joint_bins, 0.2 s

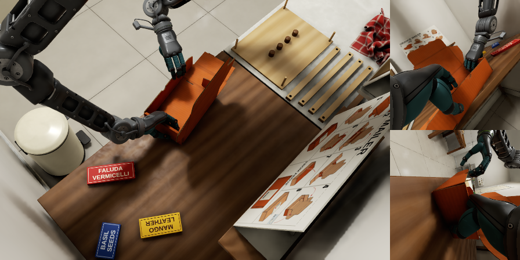R joints -16 57 -57 91 -36 29 -12, 150 -208 21, 49 38 -78, -51 85 10, 3, tips 16 39 122, 20 57 124, 5 57 124, -12 57 121. L joints -28 3 -89 60 -98 -85 119, -32 -87 71, 47 -7 -88, -87 14 -48, 45, tips 15 -17 125, 21 -77 126, 4 -77 125, -12 -77 122. Torso joints 599. Base. Camera 580 -443 1079, -34 27 -90, 53 84 5

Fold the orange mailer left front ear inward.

128 128 128 128 128 128 128 0 128 128 128 128 128 128 128 128 128 128 128 128 125 134 126 113 121 114 148 119 128 128 128 128 128 128 128 128 128 128 128 128 128 128 128 128
